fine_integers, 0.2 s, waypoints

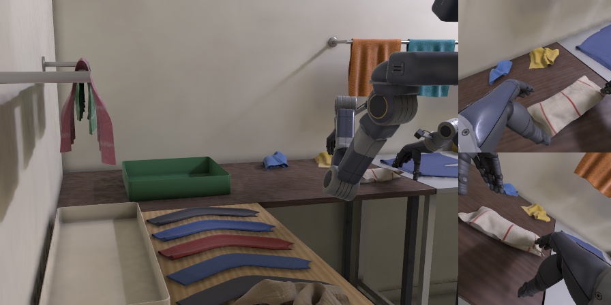R 479 -117 48, 19 19 -96, 97 10 21, 96, tips 15 -11 123, 21 104 125, 4 104 126, -13 105 121, -29 103 103. L 537 85 105, -2 -34 -94, -100 -5 3, 96, tips 15 10 123, 21 -104 125, 4 -104 125, -13 -105 122, -28 -103 103. Base. Camera -1116 980 468, 95 -25 -19, -26 -97 0
47869,-11699,4786,20477,23191,4184,9600,1543,-1065,12329,2134,10427,12474,428,10399,12566,-1251,10504,12140,-2854,10270,10279,53661,8466,10548,20764,-19701,3263,9600,1482,1009,12336,2128,-10405,12466,411,-10382,12494,-1272,-10483,12170,-2842,-10282,10271,0,0,0

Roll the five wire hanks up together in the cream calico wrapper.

48382,-11283,6617,20883,23842,4029,9600,1548,-1096,12321,2139,10439,12475,394,10365,12564,-1258,10509,12136,-2845,10276,10274,53778,8100,10588,20915,-19285,3290,9600,1486,1033,12329,2122,-10426,12459,419,-10482,12466,-1264,-10490,12117,-2829,-10263,10315,10,11,-2
